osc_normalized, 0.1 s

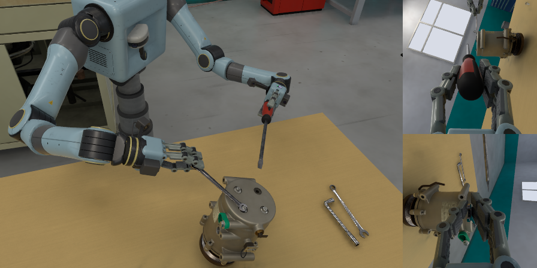R 593 -462 265, 70 59 -41, 37 19 91, 5. L 650 -116 213, 11 -98 16, -22 -18 -96, 30. Camera 851 -938 824, -35 67 -65, 88 47 1

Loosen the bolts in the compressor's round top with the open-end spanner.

[-0.021, 0.038, -0.014, -0.021, -0.024, -0.044, 1.00, -0.002, -0.003, 0.000, 0.000, 0.000, 0.000, 0.98]
